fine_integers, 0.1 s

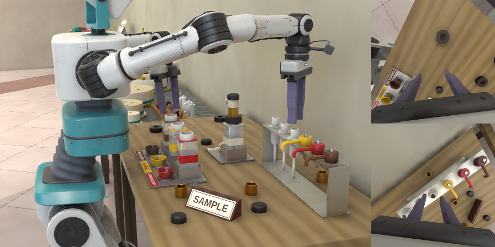R 589 -253 1014, -1 0 -100, -71 -70 1, 44. L 335 293 943, 7 -9 -99, 75 67 -1, 76. Base. Camera -24 -1520 1364, 22 94 -25, 97 -23 -3
58928,-25262,101352,28944,-12079,-79,4419,33493,29282,94305,12445,27771,-759,7598,0,0,0

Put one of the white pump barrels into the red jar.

58965,-25223,101374,28944,-12122,12,4419,31949,35086,92141,10567,29031,-243,7598,-11,1,0
